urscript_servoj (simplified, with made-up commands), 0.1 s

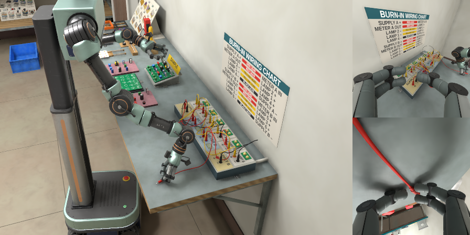R joints 22 14 45 -10 -95 77, 376 -446 7, -49 -32 -81, 19 -95 26, 11, tips 0 -15 129, 12 13 131, -12 13 131. L joints -33 19 139 47 -39 58, 419 146 323, 78 -54 -32, -57 -82 0, 18, tips 0 18 129, 12 -17 130, -12 -17 130. Torso joints 870. Base. Camera 350 -1610 1197, 6 81 -59, 100 -8 0
right: servoj([0.3843, 0.2396, 0.7804, -0.1770, -1.6545, 1.3355])
right: rq_move(232)
right: set_thumb([0.000, -0.015, 0.129])
right: set_index([0.012, 0.013, 0.131])
right: set_middle([-0.012, 0.013, 0.131])
left: servoj([-0.5689, 0.3355, 2.4300, 0.8270, -0.6752, 1.0152])
left: rq_move(219)
left: set_thumb([0.000, 0.018, 0.129])
left: set_index([0.012, -0.017, 0.130])
left: set_middle([-0.012, -0.017, 0.130])
set_torso([0.870])
set_base([0.000, 0.000, 0.0000])

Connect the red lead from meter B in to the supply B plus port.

right: servoj([0.3966, 0.2364, 0.7486, -0.1913, -1.6346, 1.3486])
right: rq_move(248)
right: set_thumb([0.000, -0.012, 0.130])
right: set_index([0.012, 0.009, 0.131])
right: set_middle([-0.012, 0.008, 0.131])
left: servoj([-0.5637, 0.3245, 2.4310, 0.8225, -0.6871, 1.0122])
set_base([0.000, 0.000, 0.0003])
